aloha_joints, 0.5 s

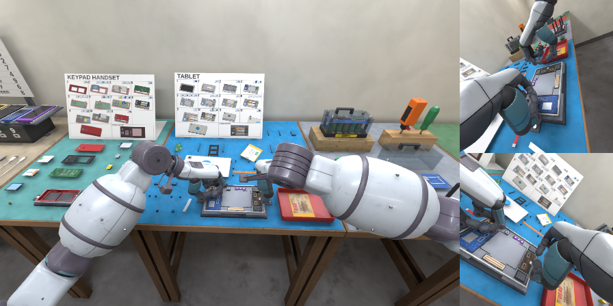R joints 90 43 -71 119 34 -83 68, 702 -85 43, 3 0 -100, 100 5 3, 2, tips 24 42 133, 27 74 135, 9 54 93. L joints 60 30 -26 107 63 -76 -22, 708 81 15, 4 -16 -99, -50 85 -15, 0, tips 24 -50 128, 30 -66 134, 9 -56 79. Torso joints 393. Base. Camera 234 3 556, 80 3 -60, 4 -100 0
[1.038, 0.519, -0.453, 1.862, 1.097, -1.320, -0.377, 0.00, 0.024, -0.050, 0.128, 0.030, -0.066, 0.134, 0.009, -0.056, 0.079, 1.567, 0.759, -1.237, 2.079, 0.596, -1.441, 1.179, 0.02, 0.024, 0.042, 0.133, 0.027, 0.074, 0.135, 0.009, 0.054, 0.093, 0.393, 0.000, 0.000, 0.000]

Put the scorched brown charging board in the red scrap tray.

[1.024, 0.515, -0.452, 1.850, 1.098, -1.300, -0.394, 0.00, 0.024, -0.050, 0.130, 0.030, -0.064, 0.134, 0.009, -0.055, 0.079, 1.556, 0.735, -1.257, 2.060, 0.555, -1.464, 1.224, 0.02, 0.024, 0.042, 0.133, 0.027, 0.075, 0.136, 0.009, 0.054, 0.093, 0.392, 0.000, 0.000, 0.000]
